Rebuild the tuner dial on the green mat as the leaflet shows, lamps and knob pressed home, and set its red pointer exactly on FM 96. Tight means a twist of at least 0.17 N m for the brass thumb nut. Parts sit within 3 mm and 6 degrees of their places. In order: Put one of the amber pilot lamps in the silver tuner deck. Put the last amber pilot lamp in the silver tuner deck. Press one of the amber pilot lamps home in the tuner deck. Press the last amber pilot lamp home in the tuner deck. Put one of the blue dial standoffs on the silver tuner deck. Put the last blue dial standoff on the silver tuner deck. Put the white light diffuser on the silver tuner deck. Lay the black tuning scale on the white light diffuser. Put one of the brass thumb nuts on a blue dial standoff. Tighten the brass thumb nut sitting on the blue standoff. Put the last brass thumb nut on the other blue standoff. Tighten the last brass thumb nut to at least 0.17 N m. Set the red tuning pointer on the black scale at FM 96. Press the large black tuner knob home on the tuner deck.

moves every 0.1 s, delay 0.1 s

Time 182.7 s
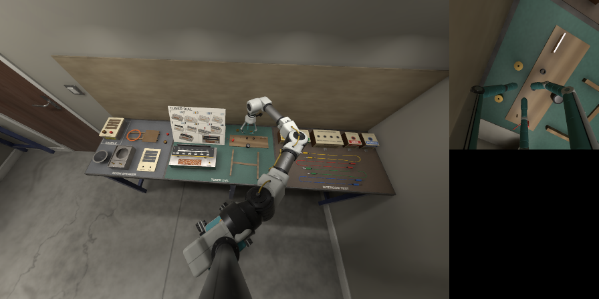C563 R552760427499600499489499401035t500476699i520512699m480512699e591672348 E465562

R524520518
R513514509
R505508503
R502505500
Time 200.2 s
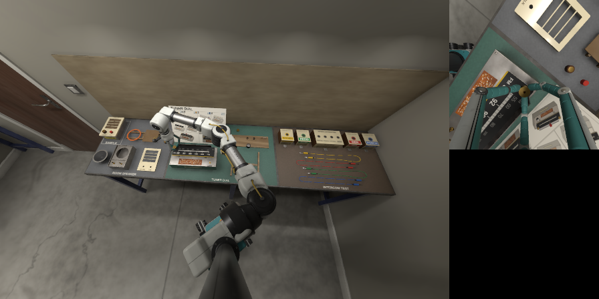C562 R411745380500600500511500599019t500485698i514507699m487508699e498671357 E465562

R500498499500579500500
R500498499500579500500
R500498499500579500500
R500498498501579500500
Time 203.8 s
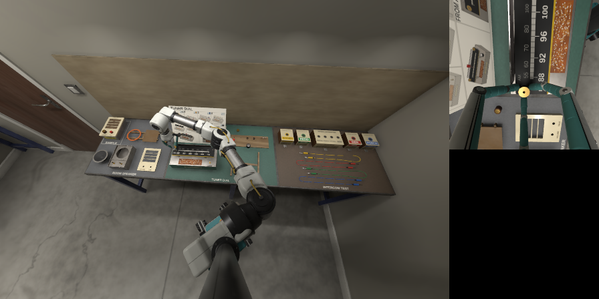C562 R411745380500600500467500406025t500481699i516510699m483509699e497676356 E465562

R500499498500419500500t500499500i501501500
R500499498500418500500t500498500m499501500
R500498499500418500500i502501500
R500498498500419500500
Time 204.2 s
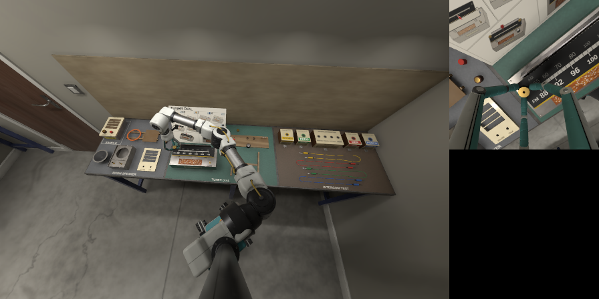C562 R411745380500600500552500415028t500480699i517510699m482510699e497675356 E465562

R500498498500419500500t500499501i501500501
R500499498500419500500
R500499498500419501500
R500499499500419501500e501501500
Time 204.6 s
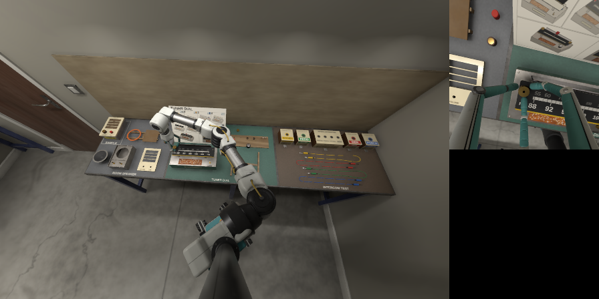C562 R411745380500600500599500486029t500479700i518511700m482510699e497673357 E465562

R500499499500419500500
R500499499500418500500i501500500
R499499498500418500500
R499498498500418500500
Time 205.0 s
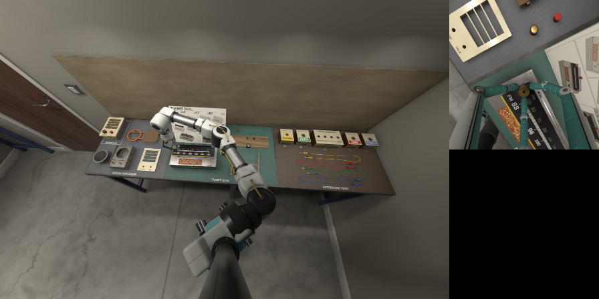C562 R411745380500600500581500559029t500479700i518510700m482510699e497673357 E465562

R500498498500419500500
R500499499500419500500
R500499499500419500500
R500499498500419500500
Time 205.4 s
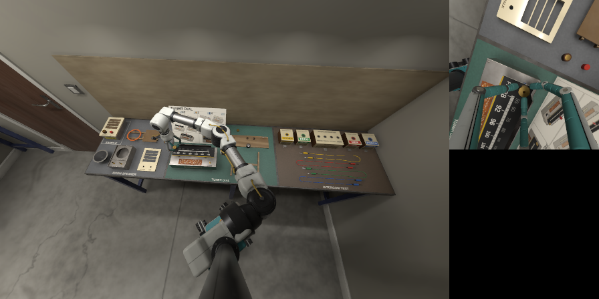C562 R411745380500600500494500600029t500479700i518510700m482510699e497671357 E465562

R500499498500419500500
R500499498500423500500
R500498499500443500500
R500498499500467500500
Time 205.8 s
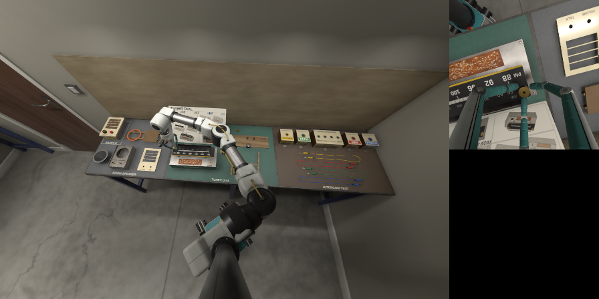C562 R411745380500600500423500564029t500479700i518510700m482510699e497670357 E465562

hold
hold
hold
hold
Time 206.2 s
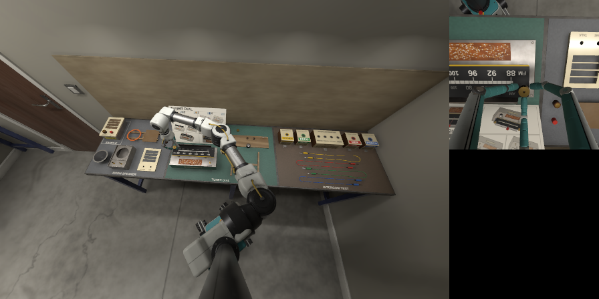C562 R411745380500600500416500554029t500479700i518510700m482510699e497670357 E465562

R500499498t500503500i497499500m502499500
R500500498500501500500t500505500i495497500m504498500
R500500498500505500500t500505500
R500499498500510500500t500505500i496497500m504498500
R500499498500521500500t500504499i495497498m504497499
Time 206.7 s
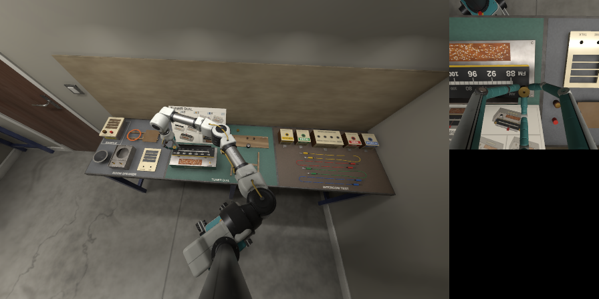C562 R411745380500600500418500557022t500483700i515508700m485509699e497670357 E465562

R500499498500533500500t500511496i485492494m513492495
R500499498500549500500t500518493i476488490m521486491
R500499498500563500500t500519492i475487489m523485489
R500499499500572500500t500518493
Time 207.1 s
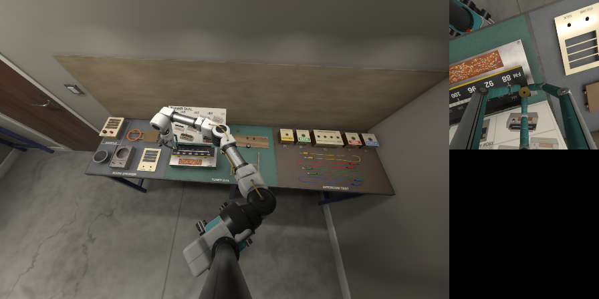C562 R411745380500600500444500583019t500485699i514508699m486509699e498671357 E465562

R500498499500576500500e498505499
R500498499500578500500t500517494
R500498499500578500500
R500498498500579500500
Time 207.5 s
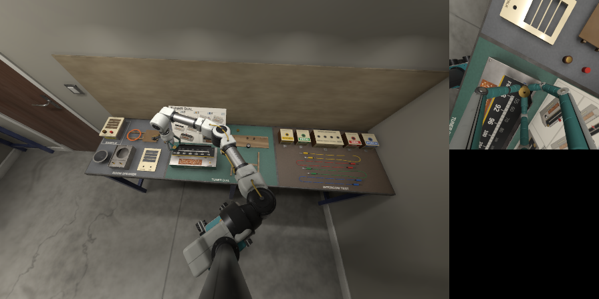C562 R411745380500600500532500595019t500485699i514508699m486508699e498672357 E465562

R500498498500579500500
R500498498500579499500
R500498498500579499500
R500498498500579499500
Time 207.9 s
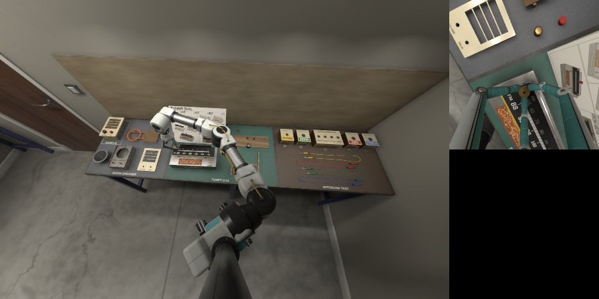C562 R411745380500600500593500537019t500485699i514508699m487508699e497673356 E465562

R501498498500579500500e499506499
R501498498500579500500
R501498498501578500500
R500498498501578500500
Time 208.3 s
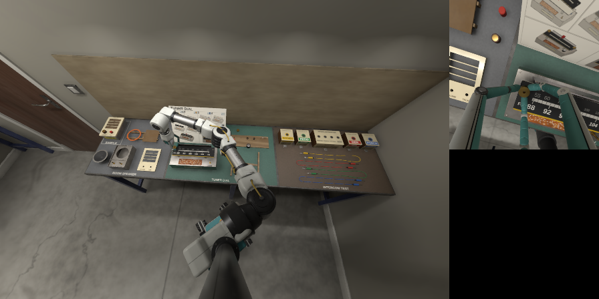C562 R411745380500600500589500454019t500485699i514508699m486508699e498674356 E465562

R500498498500578500500
R500498498500579500500
R500498498500579500500i475488489
R500498498500579500500
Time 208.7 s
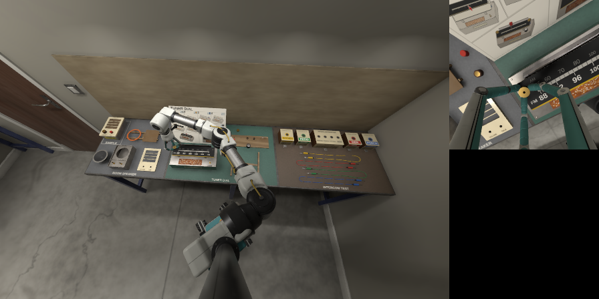C562 R411745380500600500534500406019t500485699i514508699m486508699e498675356 E465562

R500498498500579500500e497508497
R500498498500579500500
R500498498500579500500
R500498498500579500500
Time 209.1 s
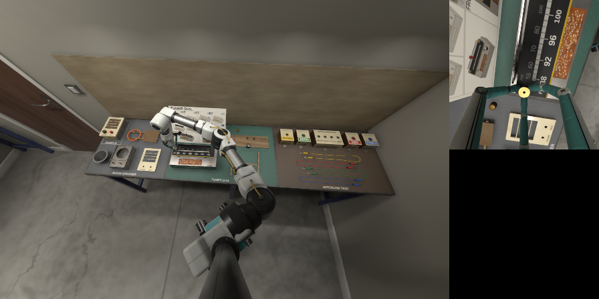C562 R411745380500600500442500419019t500485699i513508699m486508699e497678355 E465562

R500498498500579500500
R500498498500579500500
R500498498500575500500
R500498498500555500500
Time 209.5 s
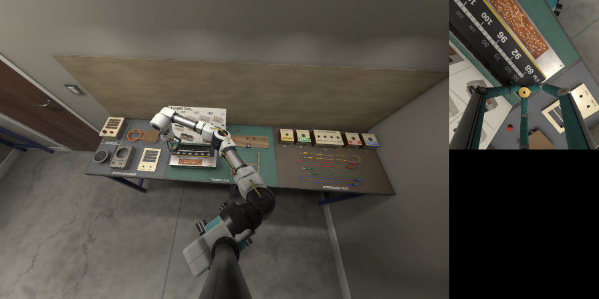C562 R411745380500600500402500480019t500485699i513508699m486508699e497679355 E465562

hold
hold
Rt500514496i479489492m520489492
Rt500511497i483491494m516491494
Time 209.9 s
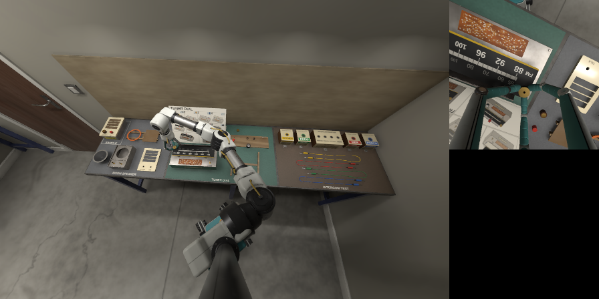C562 R411745380500600500401500517019t500485699i513508699m486508699e497680355 E465562

R500498499500501500500
Ri483491493m517490493
hold
R500498498500499500500t500509497i487493495m513493495
R500498498500492500500t500503499i495498499m504498499
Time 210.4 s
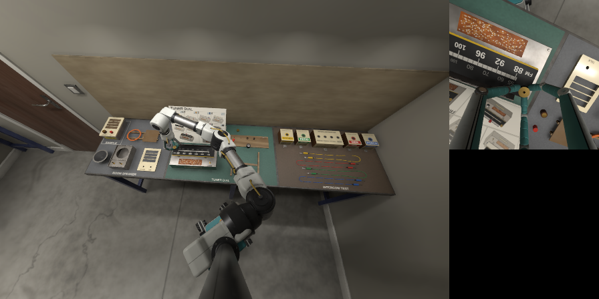C562 R411745380500600500402500518019t500484699i514508699m486508699e497680355 E465562

R500498498500482500500t500499500i500501500m499500500
R500498498500462500500t500499500i501501500m499501500
R500498499500443500500t500498500i502500500m499501500
R500499499501429500500t500498500i503500500m499502500
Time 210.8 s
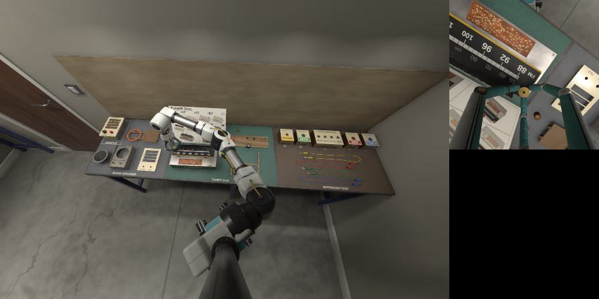C562 R411745380500600499401500484024t500482699i515510700m483509699e497679355 E465562

R500499499501422500500t500498500
R500499498500420500500i502501500
R500499498500419500500t500499500m499500500
R500499498500419500500t500499500i501501500m499500500
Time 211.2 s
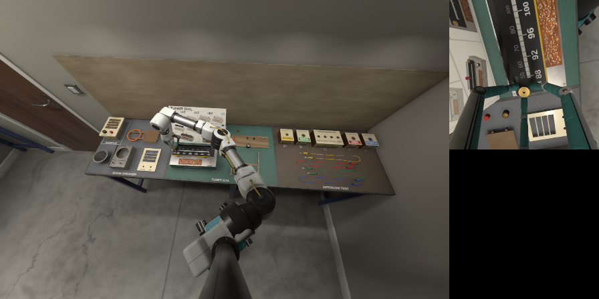C562 R411745380500600500447500415028t500480699i517510700m483510699e497677356 E465562

R500499498500419500500
R500499498500419500500
R500499499500419500500
R500498499500418501500
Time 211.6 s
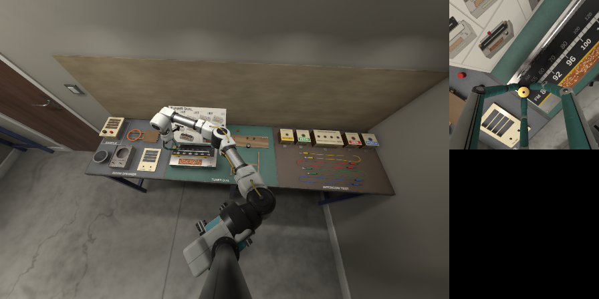C562 R411745380500600500532499405029t500479699i518511700m482510699e497675356 E465562

R500498499500418501500
R500499498500418501500e500501500
R500499498501419500500
R499499498501419500500
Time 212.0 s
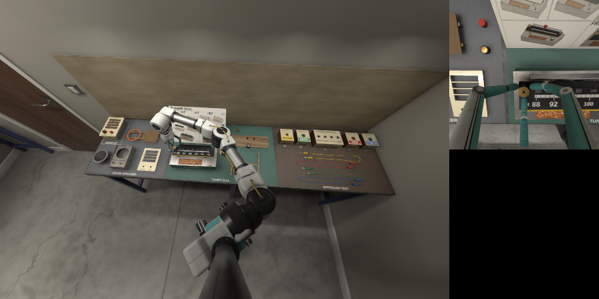C562 R411745380500600500594500465029t500479699i518511700m482510699e497674356 E465562

R500499498501419500500
R500499498500419500500
R500499499500419500500
R500498499500419500500
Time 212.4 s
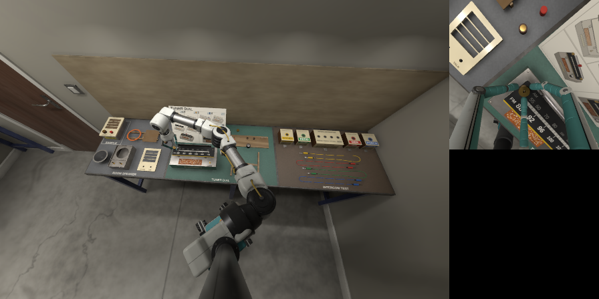C562 R411745380500600500587500550029t500479699i518511700m482510699e497673357 E465562

R500498499500418500500
R500498498500418500500
R500499498500418500500
R500499498500419500500
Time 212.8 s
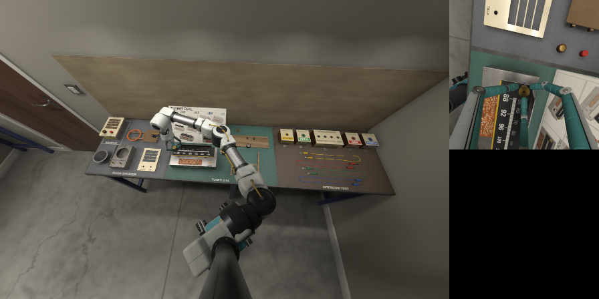C562 R411745380500600500515500599029t500479699i518511700m482510699e498672357 E465562

R500499498500419500500
R500499499500419500500
R500499499500423500500
R500498499500443500500
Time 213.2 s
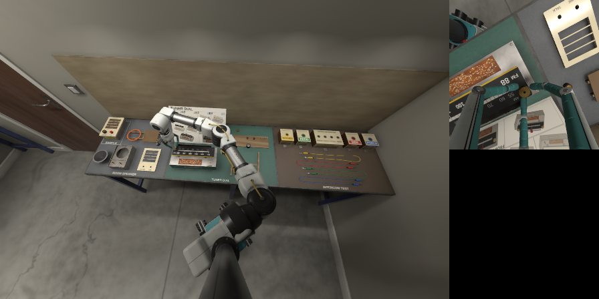C562 R411745380500600500442500582029t500479699i518511700m482510699e498671357 E465562

hold
hold
hold
hold
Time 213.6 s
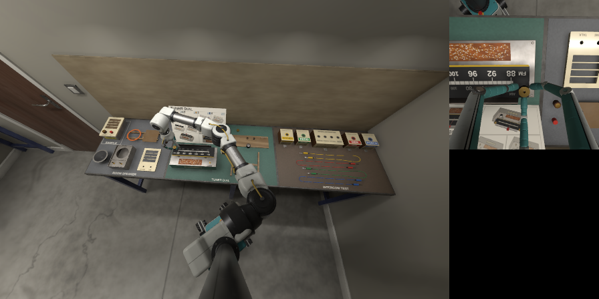C562 R411745380500600500416500554029t500479699i518511700m482510699e498670357 E465562

hold
R499500498t500502500i498498500m502499500
R499500498500501500500t500504500i496497500m504498500
R499500498500504500500t500504500i496497500
R500500499500510500500t500504500i496497500m504498500
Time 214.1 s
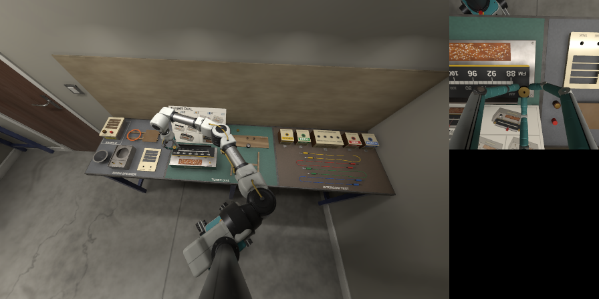C562 R411745380500600500416500555023t500482699i515509700m484509699e497670357 E465562

R500499498500521500500i496498499m504498499
R500500498500533500500t500509497i487493495m512493495
R500500498500549500500t500516494i478489490m520487491
R500499498500563500500t500518493i475487489m523485490
